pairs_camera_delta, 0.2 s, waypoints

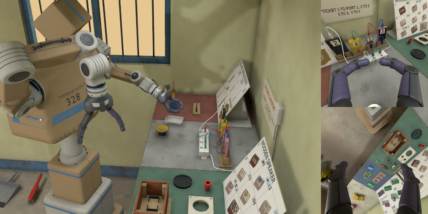R -192 88 1105, 1 88 48, 87 -24 42, 126, tips 0 -74 146, 0 74 147. L 110 19 1768, 78 58 -21, -51 42 -75, 21, tips 0 19 130, 0 -19 131. Base. Camera 1854, -1 -88 -48

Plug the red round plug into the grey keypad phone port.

done
